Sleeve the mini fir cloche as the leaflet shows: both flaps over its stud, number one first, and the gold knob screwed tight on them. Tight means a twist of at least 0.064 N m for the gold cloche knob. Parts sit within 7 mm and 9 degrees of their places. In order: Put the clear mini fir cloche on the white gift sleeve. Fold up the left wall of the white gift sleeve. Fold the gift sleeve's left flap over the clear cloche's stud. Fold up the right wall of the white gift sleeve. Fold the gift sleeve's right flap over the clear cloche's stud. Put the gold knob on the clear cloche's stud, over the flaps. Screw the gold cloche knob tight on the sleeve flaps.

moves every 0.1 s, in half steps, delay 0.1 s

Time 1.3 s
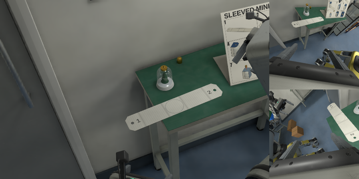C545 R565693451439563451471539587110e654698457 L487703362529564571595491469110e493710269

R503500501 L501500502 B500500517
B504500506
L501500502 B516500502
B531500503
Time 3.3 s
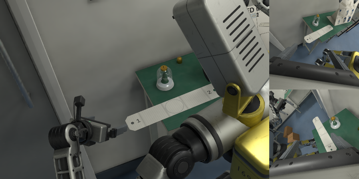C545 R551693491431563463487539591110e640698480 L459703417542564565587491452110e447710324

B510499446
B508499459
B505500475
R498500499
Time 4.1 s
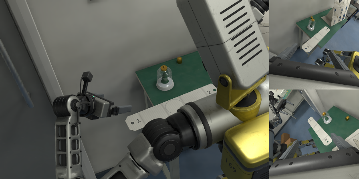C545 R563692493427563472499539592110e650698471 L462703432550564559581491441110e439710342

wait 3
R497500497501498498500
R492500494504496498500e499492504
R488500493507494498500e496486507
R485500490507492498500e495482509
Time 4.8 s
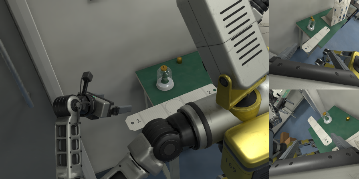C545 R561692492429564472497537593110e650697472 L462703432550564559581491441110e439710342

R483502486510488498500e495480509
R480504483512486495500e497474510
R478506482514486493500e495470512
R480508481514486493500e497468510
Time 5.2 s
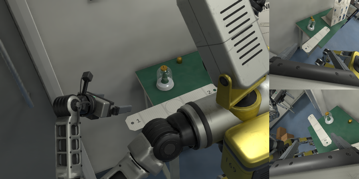C545 R557693489434569471489529595110e648691475 L462703432550564559581491441110e439710342

R482508480515484494500e494464511
R487510481516484493500e496462507
R490512481518484491500e498458506
R491514482516484490500e500456503 Le500502500
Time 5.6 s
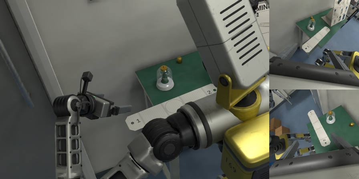C545 R554696485442576472479519596110e648683477 L462703432550564559581491441110e439710342

R496516483516484490500e500456500 Le500502500
R500518487515486491500e504456495
R506518489513488490500e505458494
R509518492513490490500e504460493
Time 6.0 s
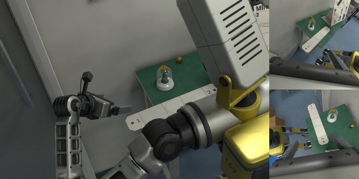C545 R554699482450583476470510595110e648674476 L462703432550564559581491441110e439710342

R511518493512490492500e506462489
R514516496511492493500e509466486
R515514497511494493500e505470488
R515514497508494494500e507474488
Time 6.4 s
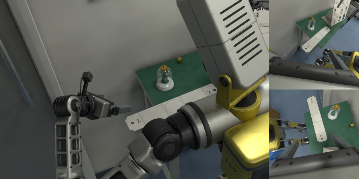C545 R556703481457588480464503593110e649666474 L462703432550564559581491441110e439710342

R514512499507496495500e505476488
R513510500507496495500e506482489
R511508499e506484489
R508506499503498497500e504488493
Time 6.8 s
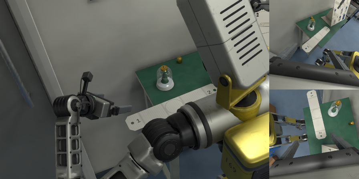C545 R559705480460590483462501592110e651662471 L462703432550564559581491441110e439710342

R504502501e500492497
R502502501e501496498
hold
hold
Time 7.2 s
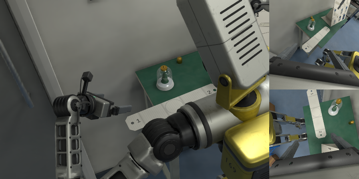C545 R560706480461590483461500592110e651661471 L462703432550564559581491441110e439710342

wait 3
L500502503500498497500
L501502508499498494500e499506507
L501504511499498492500e500510513
L503504515499496492500e500514513
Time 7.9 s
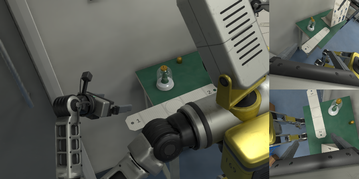C545 R560706480461591483461500592110e651661471 L463703434551562559581488442110e439711343

L503506518498494490500e499516517
L505506522497494487500e499518523
L507506526497496485500e500520526
L511508530497496485500e500522528
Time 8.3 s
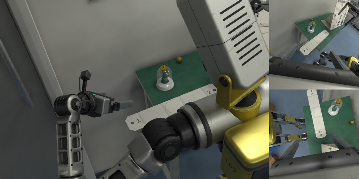C545 R560706480461591483461500592110e651661471 L464704439555559560581479446110e439715348

L515508533496496483500e499522533
L519508537494496482500e498522540
L523506542494498482500e499522546
L527506546494500482500e498520550
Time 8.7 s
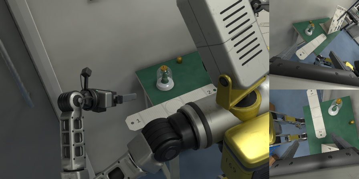C545 R560706480461591483461500592110e651661471 L468706447561554559579467449110e439719356

L535506549493500484500e497518554
L541506551490500484500e497514560
L546504551489502485500e498510563
L550504552489504488500
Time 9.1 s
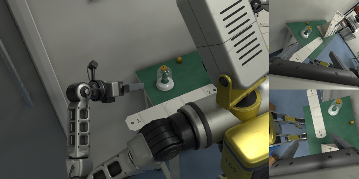C545 R560706480461591483461500592110e651661471 L476707458568550554574454451110e438722369

L558504553489504491500
L562502551487506494500e497492573
L566502546484506497500e496482574
L567504545486506501500e497476573
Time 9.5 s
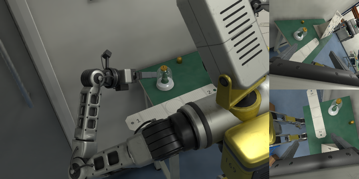C545 R560706480461591483461500592110e651661471 L490708469572552546569445453110e437721385

L567508542485504506500e498472571
L566510539485504509500e500464572
L562512535487504513500e501458571
L557516531486502517500e502452567
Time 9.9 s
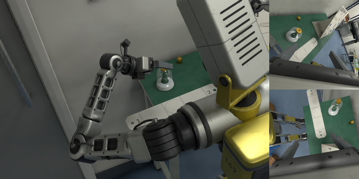C545 R560706480461591483461500592110e651661471 L504710477570561537571445456110e437713401

L550520528486500520500e504450561
L541522526489498522500e505444556
L532524524491496524500e506438552
L522524523492494525500e507438545
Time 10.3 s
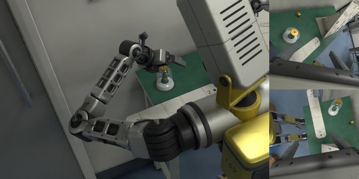C545 R560706480461591483461500592110e651661471 L513715483558575531580454462110e439701414

L512524523496492527500e508442538
L502524523496492527500e510440535
L495522522498490527500e511440530
L485520521500490526500e512440526
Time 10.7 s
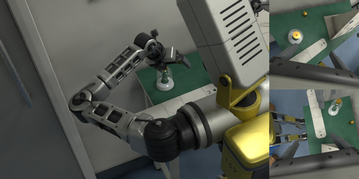C545 R560706480461591483461500592110e651661471 L514721488540586532590470469110e441688422

L482518519500490526500e510448519
R500498500 L476512519501488524500e512450517
L475508518503490521500e511452512
L473508517503490518500e508456506
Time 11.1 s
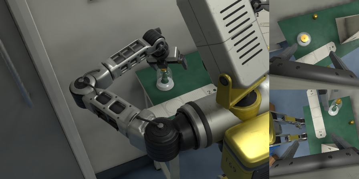C545 R560706480461591483461500592110e651661471 L509724492522591535596487476110e443677425

L474506515502492517500e511466509
L477500515503492515500e509468505
L481500510504494511500e507476504
L486500507502496507500e503482500
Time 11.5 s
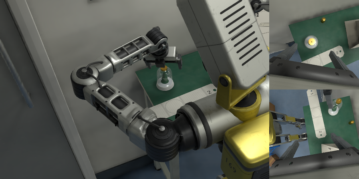C545 R560706480461591483461501592110e651661471 L504724495509592538598498482110e445670427

L491500505501498506500
hold
L497500500
hold
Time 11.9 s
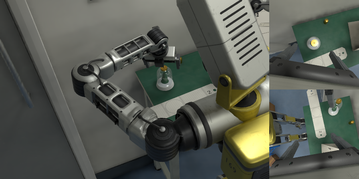C545 R560706480461591483461500592110e651661471 L503724496507592538598500482110e446669427

hold
L502504501500500500485
L502524510
L502548517500498500485
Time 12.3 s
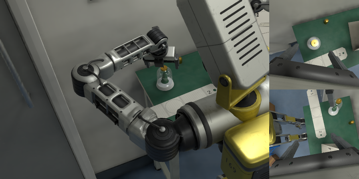C545 R560706480461591483461500592110e651661471 L503726497507592538598500483095e446670427

L501560521
L504560524
L504560524
L505556522503500500496
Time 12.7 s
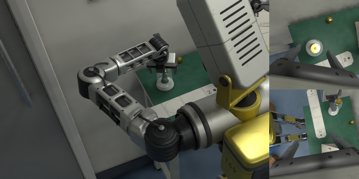C545 R560706480461591483461500592110e651661471 L504739502506592538599500483088e449677431

L503544518
L501532514500500500500
L502518507
hold
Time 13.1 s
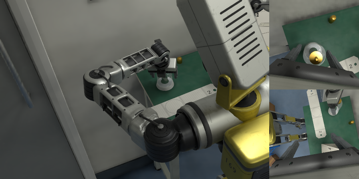C545 R560706480461591483461500592110e651661471 L504747505507592539599500483084e451681433

hold
hold
L499498502500500500495
hold
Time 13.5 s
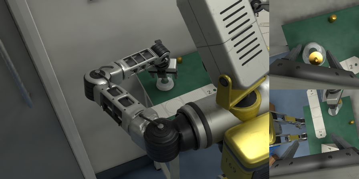C545 R560706480461591483461500592110e651661471 L504747505507592539599500483084e451681433

L500500500
L500500500500500500495
hold
L500500500500500500495
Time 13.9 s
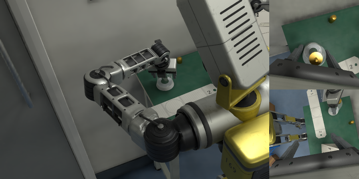C545 R560706480461591483461500592110e651661471 L504747505507592539599500483074e451681433

hold
L500500500500500500495
hold
L500500500500500500495
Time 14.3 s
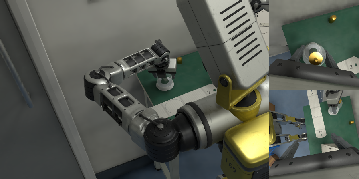C545 R560706480461591483461500592110e651661471 L504747505507592539599500483064e451681433

hold
L500500500500500500495
L500496500
L500472497
L499444494500502500500
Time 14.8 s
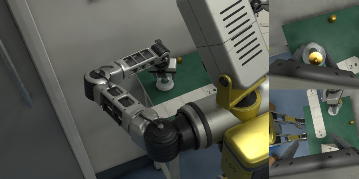C545 R560706480461591483461500592110e651661471 L504745504507592539599500483063e451680433

L500440482500512500500
L500456469500524500500
L499474460500532500500e470480470
L502486457500536500500
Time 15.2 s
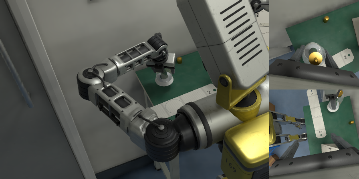C545 R560706480461591483461500592110e651661471 L504735499512592538595500468063e446675428

L501496454500538500500
L501500452500538500500
L499500450498538499500
L498500449498538499500
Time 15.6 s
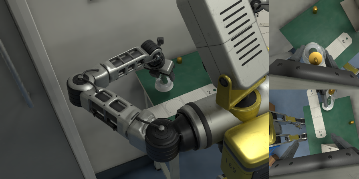C545 R560706480461590483461500592110e651661471 L504734488522592532582500443063e440675421

L498500449500538500500
L501500449500538500500
L501502452499538502500
L501502454499538502500
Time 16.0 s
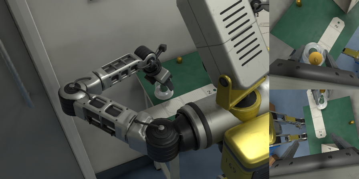C545 R560706480461590483461500592110e651661471 L504734477530592525563500422063e435677414

L505504460500540500500
L512508466500538500500
L528522479500526500500
L542532490498512499500
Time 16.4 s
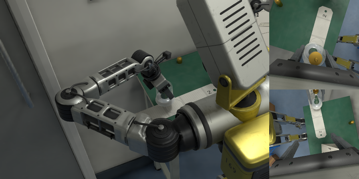C545 R560706480461591483461500592110e651661471 L507737470536592516541501409063e434679413

L541530500500504500500
L532522508e520502529
L518510507500500500500
L505502504
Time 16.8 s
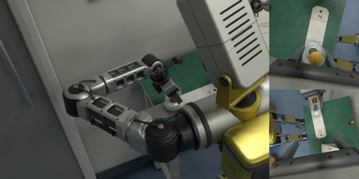C545 R560706480461591483461500592110e651661471 L514742471536592515539500408063e438681419

hold
hold
hold
L500510500
L500522500
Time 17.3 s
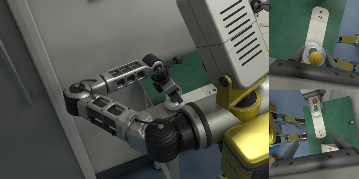C545 R560706480461591483461500592110e651661471 L514742471536592515539500408063e438681419

L500524500
L500516500
L499508502
L499504502500500500533
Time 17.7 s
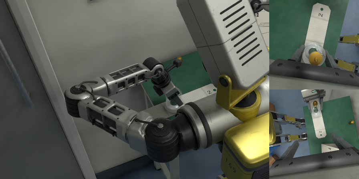C545 R560706480461591483461500592110e651661471 L514746471536592515539500408063e438683419

hold
L500502500
hold
hold
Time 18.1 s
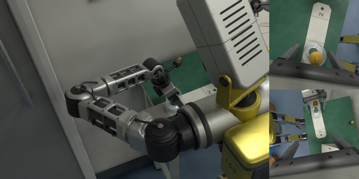C545 R560706480461591483461500592110e651661471 L514747471536592515539500408096e438683419

hold
L478498492505500491500
L454498480508500481500
L436500471510500472500
L429502470513500469503
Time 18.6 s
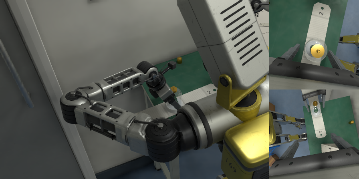C545 R560706480461590483461500592110e651661471 L508746468544588519539500408096e431686405

L426510470514500467500
L427516469514500467495
L432518472514500470500
L439518476512500473500
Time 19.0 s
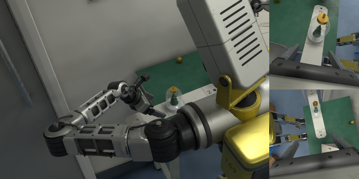C545 R560706480461590483461500592110e651661471 L492749462564572527539500408095e425692382

L457520483508500481500
L473522488506502487500
L489522494
L497522497501500498503
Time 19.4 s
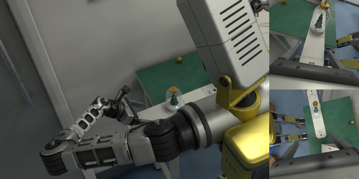C545 R560706480461590483461500592110e651661471 L483753458573561531539500408095e425695376

L500514500
L500506500499500502494
L500500500
L500500500500500500500
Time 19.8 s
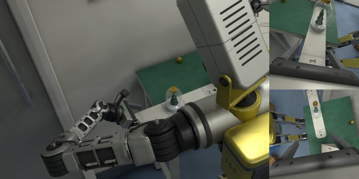C545 R560706480461591483461500592110e651661471 L483756458572562531539500408092e426695377

hold
L500500500500500500476
hold
hold
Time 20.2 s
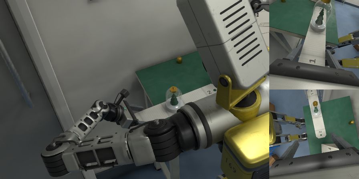C545 R560706480461591483461500592110e651661471 L483756458572562531539500408079e426695376

hold
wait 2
L500492500495502509500
L502484501491504521500
L503478503489506530500e496468527
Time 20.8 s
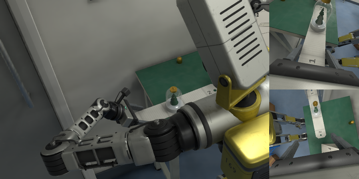C545 R560706480461591483461500592110e651661471 L483754458568568528538500408079e425693378

L505476504487508531500
L507474504486506533500
L509474505488506534500
L511476506489506535500
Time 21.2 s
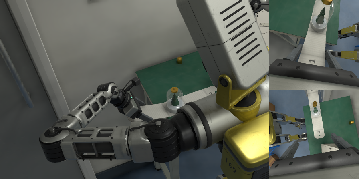C545 R560706480461591483461500592110e651661471 L484748459550585518534500406079e425687386

L511476506488506534500
L512478507488504534500
L515478507489504535500
L518480507489506535500
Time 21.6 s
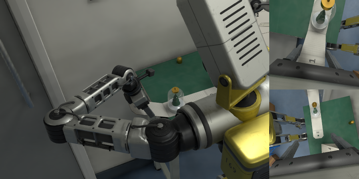C545 R560706480461591483461500592110e651661471 L487744461525596509531501405079e428681400

L518480507488506534500
L518482507489506535500
L519484508489506535500e549466579
L521486509489506535500e554464576
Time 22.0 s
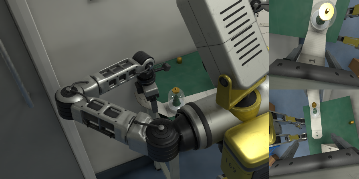C545 R560706480461591483461500592110e651660471 L491740462499600500527501404079e437675417

L524488509490506534500
L524490509492504535500
L524492509492504532500
L513496506495504519500
